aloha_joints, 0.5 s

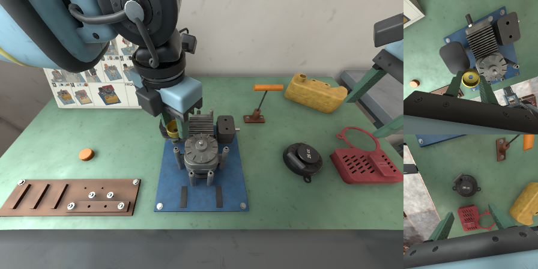R joints 138 66 -79 119 108 -109 -34, 413 -320 189, 0 0 -100, 100 2 0, 80. L joints 139 24 -88 113 -72 93 -128, 411 57 149, 0 1 -100, -60 -80 0, 37. Torso joints 328. Base. Head 0 54. Camera 212 0 398, 58 0 -81, 0 -100 0
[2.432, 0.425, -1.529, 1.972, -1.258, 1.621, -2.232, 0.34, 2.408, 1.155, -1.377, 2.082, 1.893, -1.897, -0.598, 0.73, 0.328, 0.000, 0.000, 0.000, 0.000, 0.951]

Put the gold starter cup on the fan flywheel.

[2.425, 0.262, -1.514, 1.923, -1.263, 1.597, -2.251, 0.01, 2.407, 1.156, -1.377, 2.083, 1.892, -1.896, -0.598, 0.73, 0.328, 0.000, 0.000, 0.000, 0.001, 0.950]
